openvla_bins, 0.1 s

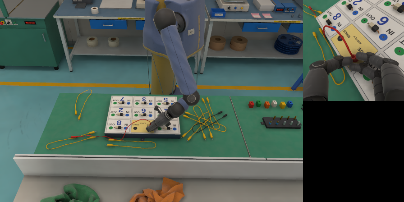R -4 162 1484, -55 46 70, 61 -36 71, 0, tips 0 -13 160, 15 14 162, -15 0 156. Base. Camera 1194, 2 -73 -68

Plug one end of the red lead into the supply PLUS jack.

128 128 128 128 128 128 7 128 127 128 128 129 128 128 129 128 128 128 128
